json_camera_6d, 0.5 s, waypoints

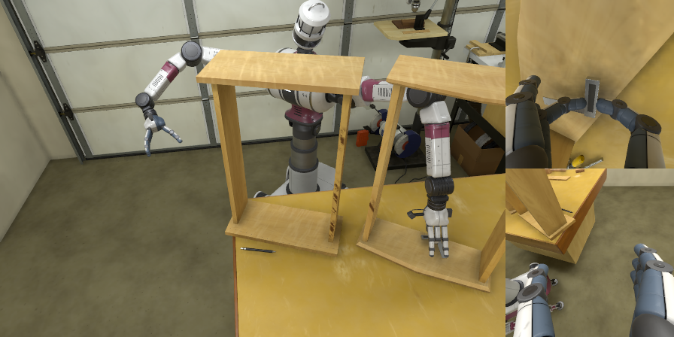R -400 -102 1587, 42 88 -23, -90 37 -24, 126, tips 0 -75 145, 23 74 147, 0 74 147, -23 74 147. L 669 261 1323, 13 87 47, 13 -49 86, 12, tips 0 18 129, 23 -79 145, 0 -12 131, -23 -86 142. Camera 1137, -7 -76 -64
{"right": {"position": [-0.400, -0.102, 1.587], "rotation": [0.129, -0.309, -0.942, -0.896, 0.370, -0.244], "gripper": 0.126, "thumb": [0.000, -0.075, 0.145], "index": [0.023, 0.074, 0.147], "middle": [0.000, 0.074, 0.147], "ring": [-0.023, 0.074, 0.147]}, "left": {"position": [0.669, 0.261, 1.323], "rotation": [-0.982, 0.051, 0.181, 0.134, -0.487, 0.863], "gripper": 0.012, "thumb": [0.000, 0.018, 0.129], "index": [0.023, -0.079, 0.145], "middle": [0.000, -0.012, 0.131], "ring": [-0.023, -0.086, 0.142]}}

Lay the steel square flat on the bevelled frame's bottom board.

{"right": {"position": [-0.400, -0.102, 1.587], "rotation": [0.129, -0.310, -0.942, -0.896, 0.370, -0.245], "gripper": 0.126, "thumb": [0.000, -0.075, 0.145], "index": [0.023, 0.074, 0.147], "middle": [0.000, 0.074, 0.147], "ring": [-0.023, 0.074, 0.147]}, "left": {"position": [0.671, 0.274, 1.333], "rotation": [-0.981, 0.049, 0.186, 0.142, -0.470, 0.871], "gripper": 0.000, "thumb": [0.000, 0.010, 0.125], "index": [0.023, -0.079, 0.145], "middle": [0.000, 0.000, 0.124], "ring": [-0.023, -0.089, 0.140]}}
